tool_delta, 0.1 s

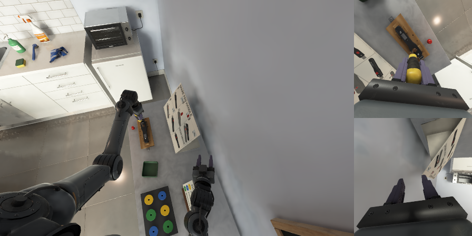R 144 713 170, 24 46 86, -95 29 12, 46. L -256 797 464, -2 100 0, -83 -1 55, 30. Base. Camera 1011, 0 87 50, 100 0 0

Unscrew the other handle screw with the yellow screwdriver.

R500500500 L488515499499499558470 B500500500
